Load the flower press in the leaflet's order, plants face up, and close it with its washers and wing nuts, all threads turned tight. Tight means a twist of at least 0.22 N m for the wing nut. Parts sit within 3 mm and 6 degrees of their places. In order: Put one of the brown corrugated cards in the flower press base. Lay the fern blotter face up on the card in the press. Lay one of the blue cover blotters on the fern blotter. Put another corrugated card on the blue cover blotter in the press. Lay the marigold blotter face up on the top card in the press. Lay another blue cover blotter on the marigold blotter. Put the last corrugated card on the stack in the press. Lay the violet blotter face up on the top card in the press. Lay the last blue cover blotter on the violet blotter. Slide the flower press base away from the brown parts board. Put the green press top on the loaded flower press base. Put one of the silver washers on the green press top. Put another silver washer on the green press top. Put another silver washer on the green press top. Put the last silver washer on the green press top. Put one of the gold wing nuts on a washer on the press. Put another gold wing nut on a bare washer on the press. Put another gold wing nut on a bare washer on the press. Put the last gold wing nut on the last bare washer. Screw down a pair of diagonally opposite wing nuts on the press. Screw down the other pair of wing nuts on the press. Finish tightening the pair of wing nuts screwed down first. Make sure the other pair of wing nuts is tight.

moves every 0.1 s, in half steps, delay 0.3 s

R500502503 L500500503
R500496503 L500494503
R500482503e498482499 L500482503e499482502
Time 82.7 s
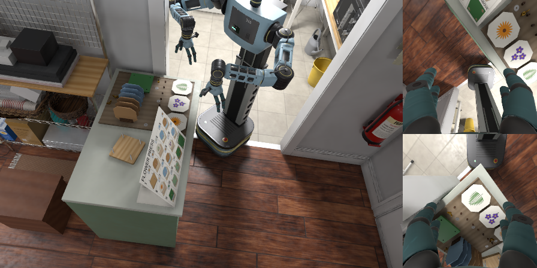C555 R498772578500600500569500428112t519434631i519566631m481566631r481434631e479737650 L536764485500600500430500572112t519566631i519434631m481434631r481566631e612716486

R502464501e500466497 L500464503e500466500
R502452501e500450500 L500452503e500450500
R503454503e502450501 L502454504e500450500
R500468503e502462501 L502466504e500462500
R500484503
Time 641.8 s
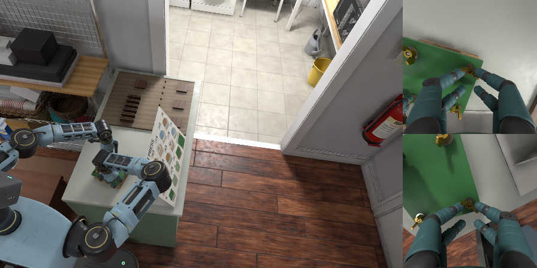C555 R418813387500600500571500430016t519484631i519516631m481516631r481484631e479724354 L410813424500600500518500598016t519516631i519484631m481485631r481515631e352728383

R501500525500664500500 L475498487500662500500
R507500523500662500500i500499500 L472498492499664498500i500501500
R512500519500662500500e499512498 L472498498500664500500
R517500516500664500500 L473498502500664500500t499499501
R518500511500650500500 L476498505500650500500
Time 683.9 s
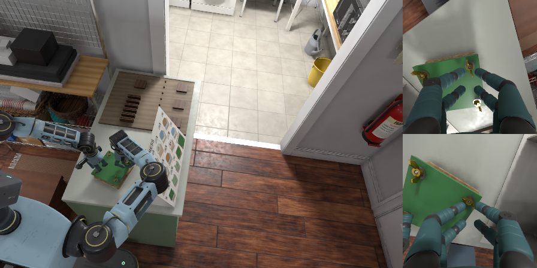C555 R432809411500600500598500521015t519485631i519516632m481515631r481485631e477727354 L398809404500600500420500561016t519516631i519484631m481484631r481516631e337710388

R491522497500546500500 L501522496502522499500
R484516495500596500500 L501516491500542500500
R477508494500632500500 L505510490500558500500
R475502499502650499500 L505504490500566500500
R475500506502656499500 L505500488500568500500
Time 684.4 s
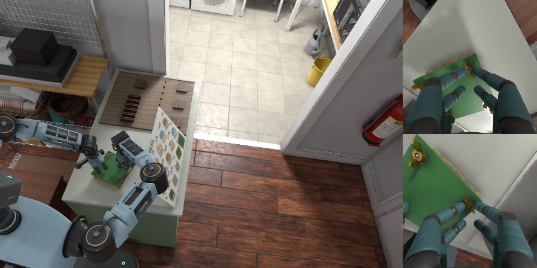C555 R433813411500600500593500536016t518484631i519516632m481515631r481485631e476729354 L399812404500600500433500574016t519516631i519484631m481484631r481516631e338713388

R476500510500660500500i500500499 L502500487500568500500
R481500514500662500500i500499499 L502498487499568498500
R484500517500656500500t501501501 L500498487499568498500
R490500516500626500500 L500498487500562500500i500501499
R493500511500592500500 L499500490500554500500t499499500
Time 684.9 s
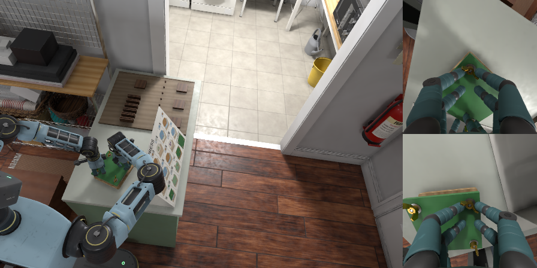C555 R429814411500600500588500453016t518484631i519516632m481515631r481485631e473732355 L400814402500600500465500594016t519516631i519484631m481484631r481516631e339715388

R498500507500564500500 L499500490500550500500
R499498504500552500500 L499498490500546500500
R499498504500546500500 L497498490502546499500
R499498504500544500500t500501499i500498499e488496508 L497498490502544499500
R499498504500544500500 L497498490500544500500t499498500i500502500
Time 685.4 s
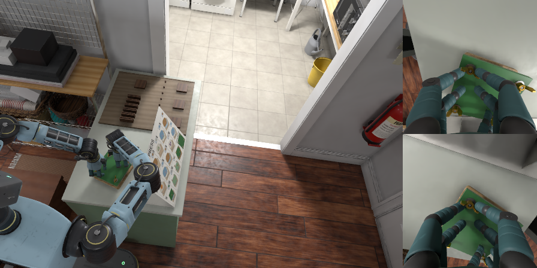C555 R427814415500600500516500401016t519484632i519516631m481515631r481485631e470733356 L400814400500600500510500599016t519516631i519484631m481484631r481516631e338715388

R499498504500544500500 L497500490500544500500e502500501
R501498504500544500500i500498500 L497500490500546500500e502500501
R501498504502544499500t500502499 L497500490500544500500i500503499e501500502
R501498504502538499500 L497500490500538500500t500498499e498500501
R501498504500532500500 L498500492500532500500
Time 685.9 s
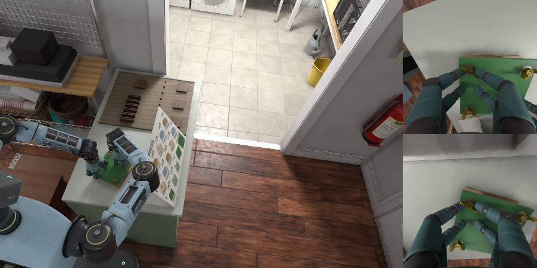C555 R427814416500600500484500401016t519484631i519516631m481515631r481485631e469733357 L400814399500600500540500592016t518516632i519483631m481484631r481516631e337715389

R501498502500526500500 L498500494500526500500
R501500502500524500500t499501500 L496498495500524500500t499498499i500503499
R500500500500522500500 L496498495500524500500
R502498499500522500500 L496498495500524500500i500504499
R500498500500516500500i500497499 L496500495500522500500
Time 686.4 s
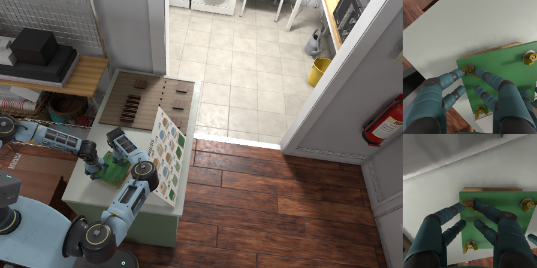C555 R427814417500600500460500408015t519485631i519516631m481515631r481485631e468733357 L399814398500600500561500579016t519516631i519484631m481484631r481516631e337715389

L498500494500522500500
Rt501501500 L498498494500522500500i500504498
R499498498500502500500 L496498495500524500500t498497499
Rt501500500 L496498495500524500500
L496498495500524500500i500505499
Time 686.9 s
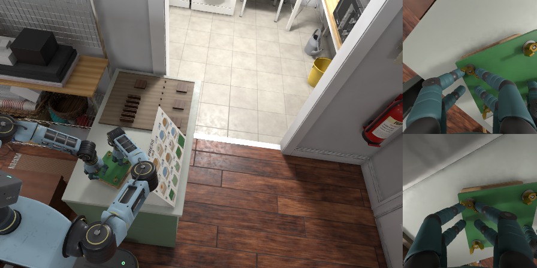C555 R427814418500600500449500414015t518485631i519516631m481515631r481485631e467733358 L399814397500600500573500569016t519516631i519484631m481484631r481516631e337715389

L496498495500524500500
L496500495500524500500t498496499i500506498
L499498498500500500500
Lt497495499i500507498
hold
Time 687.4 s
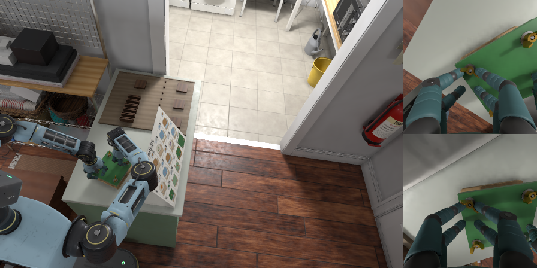C555 R427814418500600499448499414015t519485631i519516631m481515631r481485631e467733358 L398814397500600500582500558018t520517631i519483631m481484631r481516631e336715389

Li500507498
Lt496495498i500508498
Lt496494498
R499498498500504500500
R501498497502510499500 L501500497i500509497
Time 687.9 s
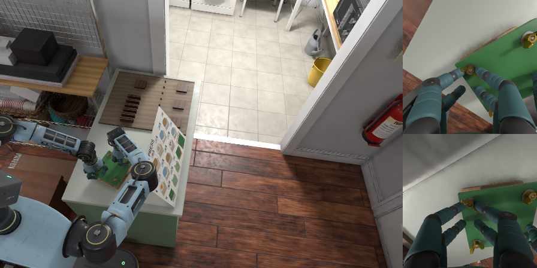C555 R427814418500600500448499415015t519485631i519516631m481515631r481485631e467733358 L398814397500600500581500559018t520517632i519483631m481484631r481516631e336715389

R501498497502516499500 L501502497
R501498497502520499500
R502498499500522500500 Lt496493497
R502498499500522500500 Li500510496
R502498499500524500500t499500500
R502498501500524500500 Li500511496
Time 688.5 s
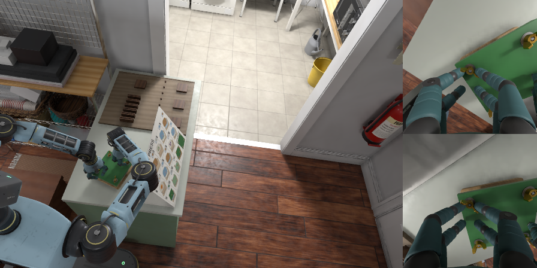C555 R427814418500600500444500417015t519485631i519516631m481515631r481485631e468733357 L398814397500600500581500559017t519516632i519483632m481484631r481516631e336715389

R502498501500522500500
R501498502500522500500
R502498499500522500500t501500500 Li500512496
R502498499500522500500
R502498499500522500500
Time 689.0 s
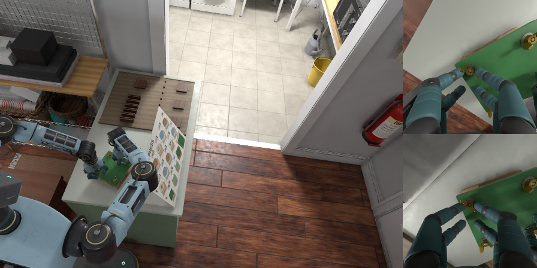C555 R428814418500600500431500427015t518484631i519515631m481515631r481485631e468733357 L398814397500600500580500559017t519516631i519483631m481484631r481516631e336715389

R503498501500522500500 Li500513496
R502498501500522500500 Lt496493498
R502498499500522500500
R502498499500522500500 Li500514496
R504498499500522500500 Lt496492497i500514495
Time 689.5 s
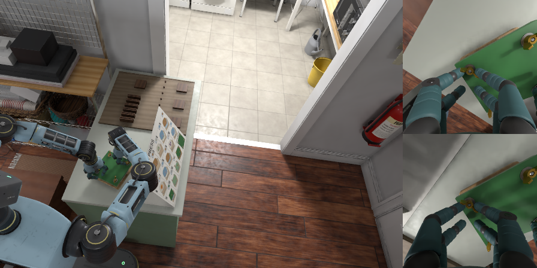C555 R428814418500600500421500438015t519484631i519515631m481515631r481485631e467733357 L398814397500600500580500559017t519516631i519483631m481484631r481516631e336715389

R504498499500522500500i500499499
R504498501502522499500 Li500514495
R504498501502524499500t499501500 Lt497491497
R504498499500524500500i500499500 L501500496i500515495
R504498499500522500500
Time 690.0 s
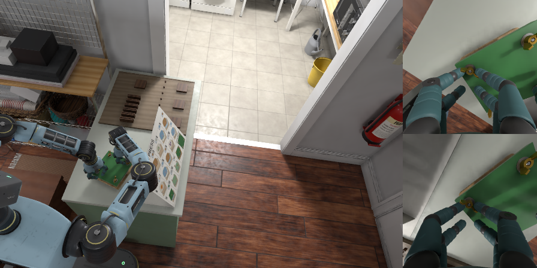C555 R429814419500600500413500451015t519484631i519515631m481515631r481485631e467734357 L398814397500600500580500560017t518516631i519483631m481484631r481516631e336715389

R502498499500522500500
R502498499500522500500t501500500 Li500515494
R504498499500522500500 Li500516494
R504498499500522500500
R504500499500522500500 Lt497490497
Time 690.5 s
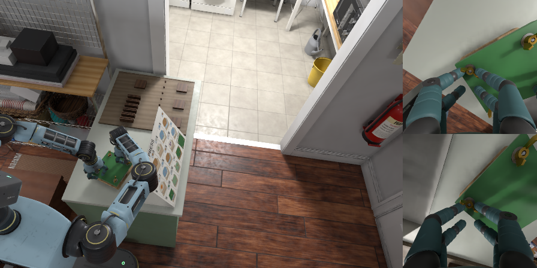C555 R430814419500600500406500466015t518485631i519515631m481515631r481485631e468734357 L398814397500600500580500560017t519516631i519483632m481484631r481516631e336715389

R504500499500522500500
R504498499500522500500
R504498499500522500500 Li500517494
R504498499500522500500 Lt497490496
R503498497502522499500 Li500517493
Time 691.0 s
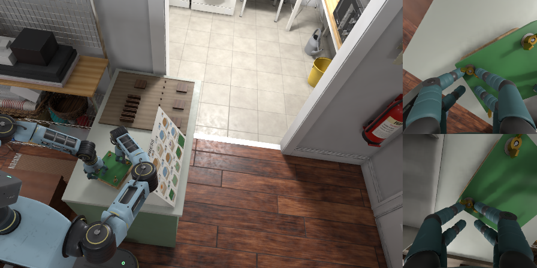C555 R430814419500600500402500481015t519484631i519515631m481515631r481485631e468734357 L398814397500600500580500560017t519516631i519483631m481484631r481516631e336715389

R503498497502522499500t500500499
R503498497500522500500
R506498498500524500500
R506498498500524500500t500501500 Li500518493
R503498497500522500500
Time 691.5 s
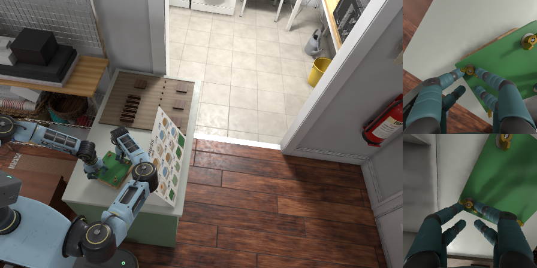C555 R431814420500600500400500496015t519484631i519515631m481515631r481485631e468734357 L398814397500600500580500560016t519516631i519483631m481484631r481516631e336715389

R503500497500522500500i500499500 Lt497489496
R503500497500522500500i500500501
R503500497500522500500i500501500
R503498497500522500500t500501500
R503498497500522500500
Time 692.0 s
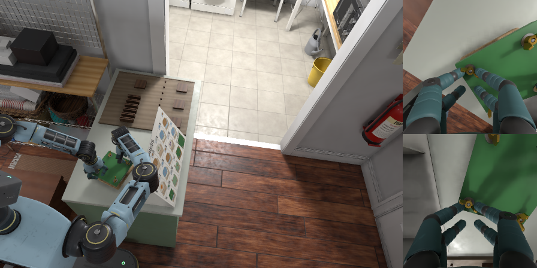C555 R432814420500600500400500510015t519484631i519515631m481515631r481485631e469734357 L398814397500600500580500559016t519516631i519484631m481484631r481516631e336715389

R503498497500522500500 Li500518492
R503498497502522499500i500499500 Li500519492
R503500497502520499500t500502500
R503500495500516500500
hold
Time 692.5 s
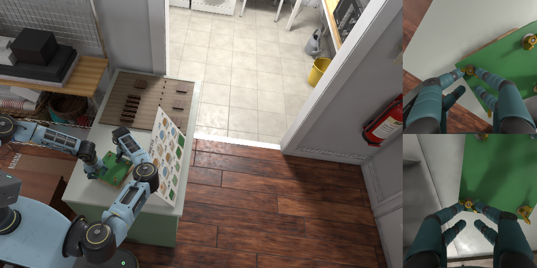C555 R432814419500600500403500525016t519484631i519516631m481515631r481485631e469734357 L398814397500600500580500559016t519516631i519484631m481484631r481516631e336715389

Lt496488495
hold
R499498498i500498499
Rt500501499
Li500520492
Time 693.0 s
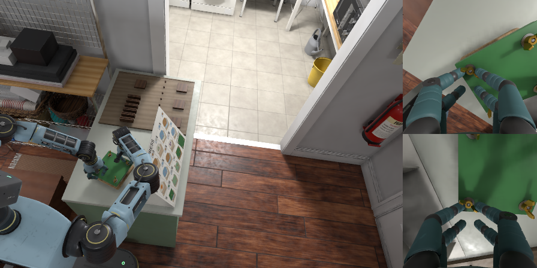C555 R433814419500600500406501535016t518485631i519516631m481515631r481485631e469734356 L398814397500600500580500559016t519516631i519484631m481484631r481516631e336715389

R501498496502504499500
R504498492502512499500
R506498492500518500500 L503500495t497488495i500520491
R506498494501520502500
R505498494501522502500t500502500
R503498495500522500500i500499500
R503498495500522500500 Li500520491
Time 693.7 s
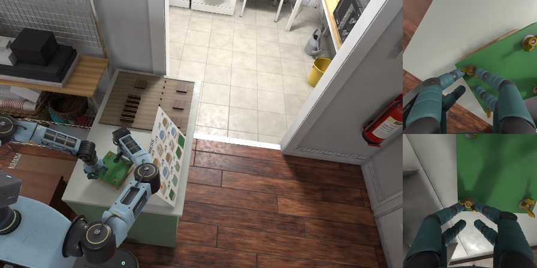C555 R433814419501600500408501540015t518484631i519515631m481515631r481485631e470734356 L398814397500600500580500560016t518516631i519484631m481484631r481516631e336715389

R503498495500522500500
R503500495500522500500 Lt498488496
R503500495500524500500
R503500495500524500500t501503499 Lt498487496i500521491
R503498495500522500500
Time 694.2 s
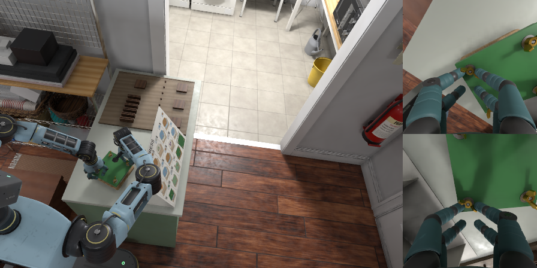C555 R434814418500600500415500553015t518484631i519516631m481515631r481485631e471734355 L399814397500600500580500559016t518516631i519484631m481484631r481516631e336715389

R501498496500518500500
R501498496500514500500
hold
hold
Lt497488495
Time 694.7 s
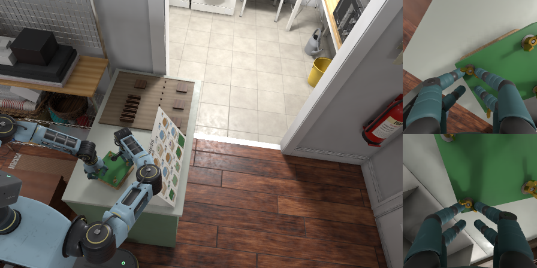C555 R435814418500600500424501565015t519484631i519516631m481515631r481485631e472735355 L399814397500600500581500559015t519515631i519484631m481484631r481516631e336715389

hold
hold
R496498499500470500500t500499499i500502500m500503500r500496500 L504500501500472500500t497491496i500518492m500497500r500503500
R490498501500434500500i500503500 L508498504500438500500t497492496
R486496502502398499500t500498499r500497500 L509496510500400500500t497493496i500517492
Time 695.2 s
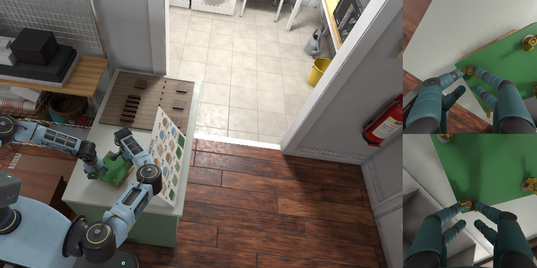C555 R435814418500600499426501568015t519484631i519515631m481515631r481485631e472735355 L399814397500600500581500559015t519515631i519484631m481484631r481516631e336715389

R484492501502374499500 L510490514500376500500
R480474498500360500500t500498501 L508474519500362500500t499495497i500511494
R477458494500354500500 L504456520500364500500t501498500i500504499m500501500r500499500e502474499
R479452492500352500500 L497452511500398500500t503498500i500500501m500511496r500489496
R483458486500350500500t500501500i500499500r500501500 L492458502500448500500t503493498i500506498m500521492r500479492
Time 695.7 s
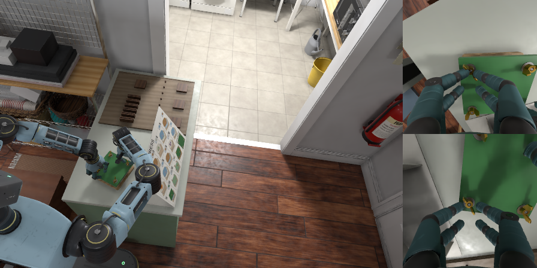C555 R433813418500600500402500520020t519483630i519518631m481518631r481481631e471734356 L400813399500600500539500592003t516513629i519494627m481481631r481519631e337715389

R487472485500350500500t500508497i500488496m500489496r500512496 L493472492500520500500t502504502i500489505m500501500r500499500
R490484482500350500500t500503500i500497500m500497500r500503500e506484500 L495484485500578500500i500488505
R496494480500350500500t500510496i500485494m500485494r500515494e508486500 L499494484500598500500
R500498479500350500500t500498501i500502501m500503501r500498501 L504496484500588500500
R501500477500348500500i500504502m500504502r500496502 L503498491500558500500m500498501r500502501
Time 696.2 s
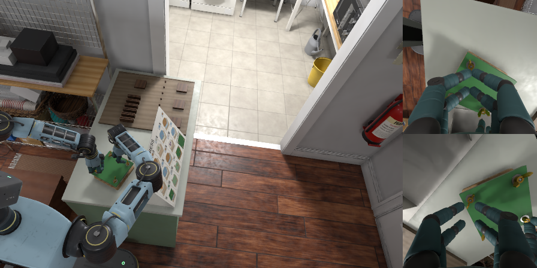C555 R429806417500600500424500434016t519484631i519516631m481517630r481484631e472730356 L400806401500600500492500600000t518510629i519496627m481493628r481507628e336710389

R502498474500348500500
R505498475500348500500t500498501
R506498477500350500500
R506498479500354500500i500501500
R507496481500364500500
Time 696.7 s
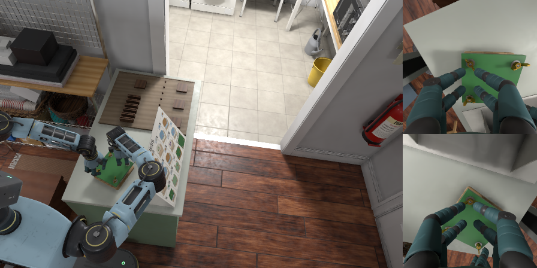C555 R429806413500600500527500404013t519485631i519514631m481515631r481486631e475728355 L400805399500600500542500591014t519515631i519485631m481485631r481515631e336710389

R505496484500388500500
R505498488500414500500
R503500491500448500500
R501500496
R499498498500490500500
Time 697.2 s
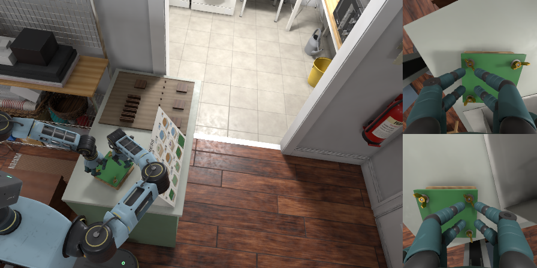C555 R431805409500600500593500463015t519484631i519515631m481515631r481485631e478727354 L400805399500600500543500590014t519515631i519485631m481484631r481516631e336711389

R499498498
hold
hold
R499510498500502500500 L499508498502502499500
R499520498 L497518499
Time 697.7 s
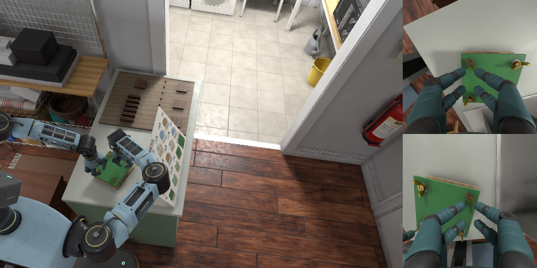C555 R431805409500600500598500479015t519484631i519515631m481515631r481485631e479727354 L400805399500600500543500590014t519515631i519485631m481484631r481516631e336711389

R499528498 L498528501500490500500
R501532497 L499532503500478500500
R501532497500498500500 L501532502500478500500
R499530498502502499500 L500530500500490500500
R493524498502526499500 L498524494500520500500
R490516501500552500500 L495516489500550500500
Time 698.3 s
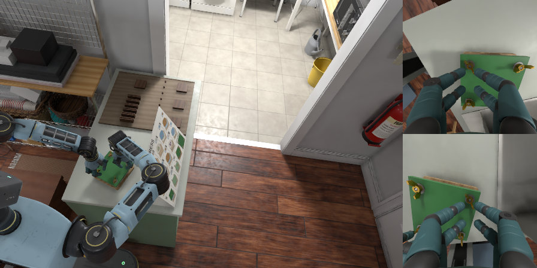C555 R431809409500600500598500478015t519484631i519515631m481515631r481485631e478728354 L400809399500600500540500592014t519515631i519485631m481484631r481516631e336713389

R486508502500574500500 L492510488502572499500
R487504504500580500500 L490504488502580499500
R490500503500568500500 L493500490502564499500
R494498502500548500500 L493498492500542500500
R496498501500534500500 L496498495500522500500
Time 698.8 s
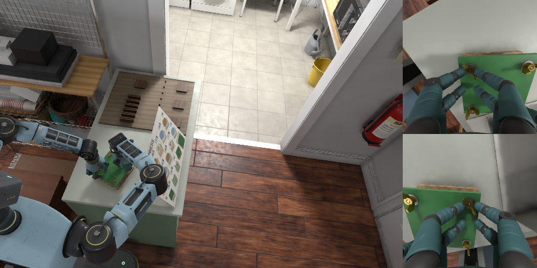C555 R430814409499600500591500458015t519484631i519515631m481515631r481485631e476731354 L400814398500600500553500585014t519515631i519485631m481484631r481516631e337716389

R496498501500526500500
R496498501502524499500
R496498501502522499500
R496498501500522500500t500501500 Lt499499500
R496498501500522500500
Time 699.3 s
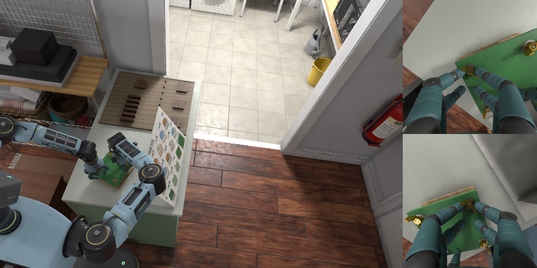C555 R429814410499600500571500430016t519484631i519516631m481515631r481485631e475732355 L399814397500600500576500565016t519516631i519484631m481484631r481516631e336716389

R498498501500522500500
R498498501500522500500
R498500501500522500500 Lt499499500
R498500501500522500500
R498500501500524500500 Lt498499500
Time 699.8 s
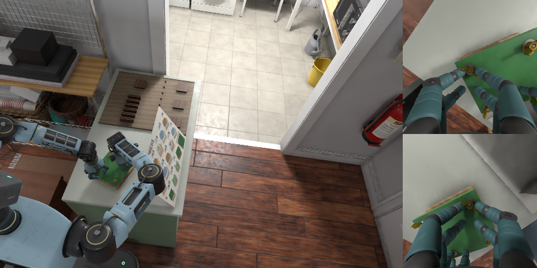C555 R428814411500600500559500420016t518484631i519516631m481515631r481485631e474732355 L399814397500600500576500565016t519516631i519484631m481484631r481516631e336716389

R498498501500524500500i500498499e493494504
R498498501500522500500
R498498501500522500500 Lt499498499
R498498501500522500500
R498498501500522500500t501501500 Li500501499
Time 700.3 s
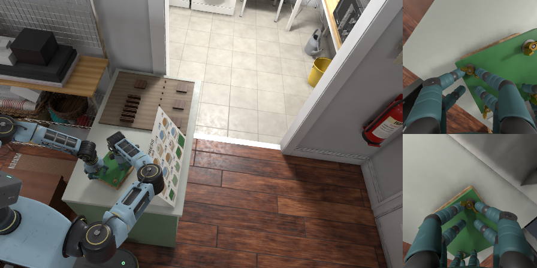C555 R428814411499600500546500411016t518484631i519516631m481515631r481485631e473733355 L399814397500600500576500565016t518516632i519484631m481484631r481516631e336716389

R498498501500522500500
R498498501500522500500
R498498501500524500500
R498498501502524499500i500497499 Lt500498500
R498500501501524498500t500501499
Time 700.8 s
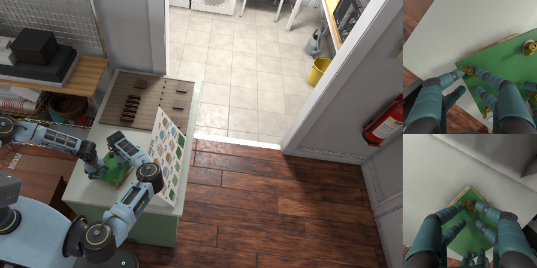C555 R428814412499600500533500406016t519484631i519516631m481515631r481485631e473732356 L399814398500600500576500565016t518516631i519484631m481484631r481516631e336716389

R498500501500522500500 Li500502500
R500498500500522500500
R498498501500522500500 Lt499498499
R499498503500522500500t501502500
R499498503500522500500 Lt499497499
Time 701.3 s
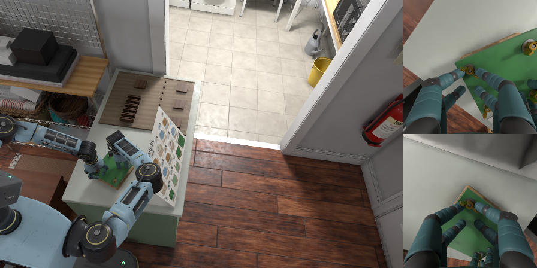C555 R427814413500600500519500402016t519484631i519516631m481515631r481485631e472732356 L399814397500600500576500565016t519516631i519484631m481484631r481516631e336716389

R501498502500524500500
R500498500500524500500
R500498500500522500500i500496499
R500498500500522500500
R500498500500522500500
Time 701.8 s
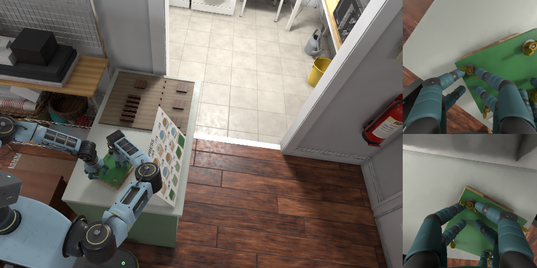C555 R427814413500600500504500400016t519484631i519516631m481515631r481485631e471733356 L399814397500600500576500565016t519516631i519484631m481484631r481516631e336716389

R500498500500524500500
R501498502500524500500
R501498502500524500500 Li500503499
R501498502502522499500t500502499
R501498502502522499500
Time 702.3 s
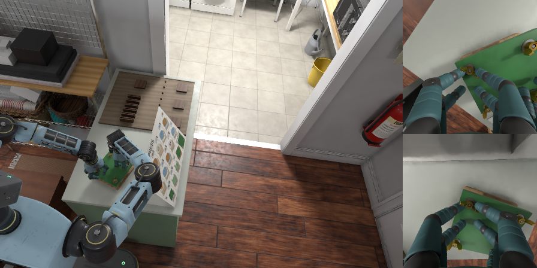C555 R427814414500600500488500401016t519484631i519516631m481515631r481485631e471733356 L399814397500600500576500565015t519516631i519484631m481484631r481516631e336716389

R500500500500522500500i500495499
R500500500500524500500
R501498502500524500500t501502499
R501498502500522500500
R500498500500518500500
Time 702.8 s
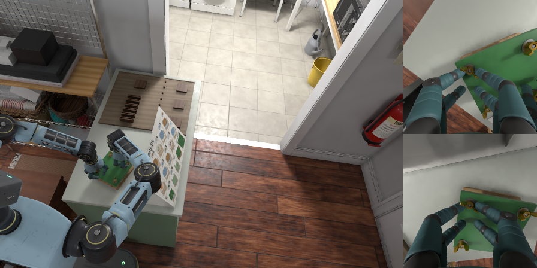C555 R428814415500600500473500404016t518484631i519516631m481515631r481485631e471733356 L399814397500600500576500565015t519516631i519484631m481484631r481516631e336716389

Lt498497499
hold
hold
hold
R500498500500508500500i500495498
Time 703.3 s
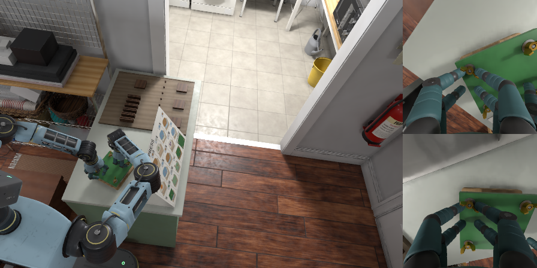C555 R428814415500600500460500408016t518484631i519516631m481515631r481485631e470733356 L399814397500600500576500565015t519516631i519484631m481484631r481516631e336716389

R500498500500516500500 Lt499497499
R500498500500520500500t501503500
R500498500502522499500i500494498
R501498502502522499500
R501498502500524500500 Lt500497498
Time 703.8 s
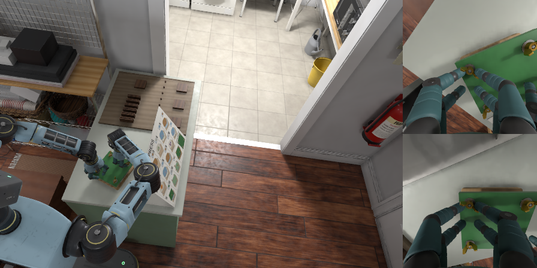C555 R428814416500600500456500410016t518484631i519516631m481515631r481485631e470733356 L399814398500600500576500565015t518516631i519484631m481484631r481516631e336716389

R501498502500524500500t502503499
R501498502500524500500 Li500503499
R502500499500524500500
R502498499500524500500t501503499 Lt499496499
R502498499500524500500
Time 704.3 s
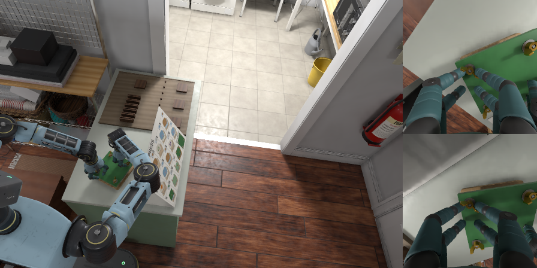C555 R428814416500600500443500418016t519484631i519516631m481515631r481485631e470734356 L399814397500600500576500565015t519516630i519484631m481484631r481516631e336716389

R502498499500524500500 Lt499496500
R502500499500522500500 Li500503499
R502500499500522500500i500493498
R502498499500524500500t500503498
R502498499500524500500 Li500504499
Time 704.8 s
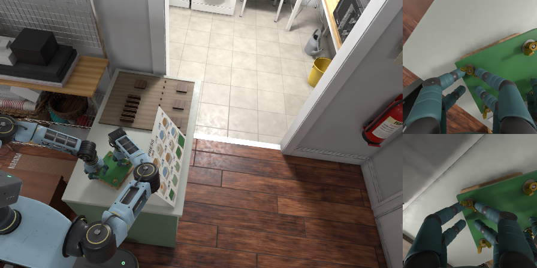C555 R428814417500600500431500427016t519484631i519516631m481515631r481485631e470734356 L399814397500600500576500565015t519516631i519484631m481484631r481516631e336716389

R502498501500524500500
R502498501500524500500
R502498501500524500500t501504499
R502498499500524500500
R502498499502524499500
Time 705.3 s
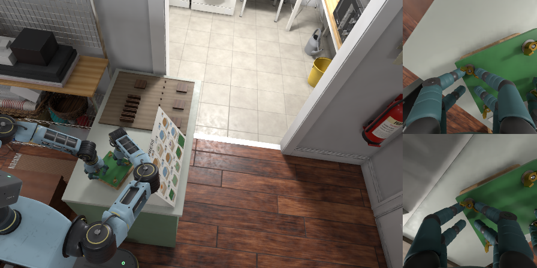C555 R429814417500600500422500437016t518484631i519516631m481515631r481485631e469734356 L399814397500600500576500565015t519515631i519484631m481484631r481516631e336716389

R502498499502524499500t502504499i500493497
R502498499500524500500
R502498499500524500500 Lt499497498
R504498499500524500500
R504498499500524500500
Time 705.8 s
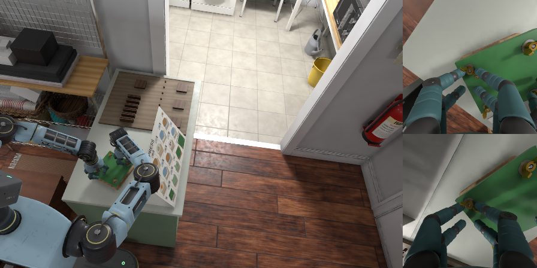C555 R430814418500600500413500451016t518484631i519516631m481515631r481485631e469734356 L399814397500600500576500565015t519516631i519484631m481484631r481516631e336716389

R504498499500524500500i500492498
R504498499499524498500
R504498499499524498500t502505499
R504498499500524500500i500492497 Lt499496499
R504498499500524500500
